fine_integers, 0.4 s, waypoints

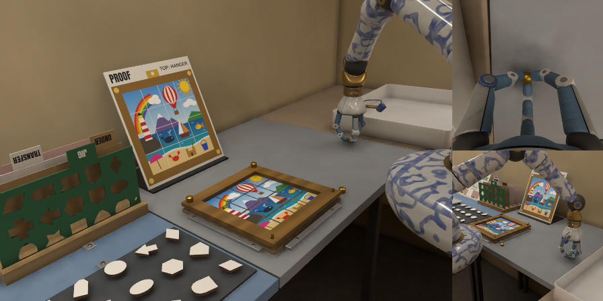R 532 -263 842, 0 0 -100, 19 98 0, 14, tips 0 -16 145, 13 7 144, -12 7 144. Base. Camera -144 845 1321, 71 -60 -37, -66 -75 -6
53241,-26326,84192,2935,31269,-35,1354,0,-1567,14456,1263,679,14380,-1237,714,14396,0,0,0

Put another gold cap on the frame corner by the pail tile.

50320,-20620,89386,2933,31275,-34,0,0,-1140,14296,653,309,14074,-651,411,14129,6,-2,-1
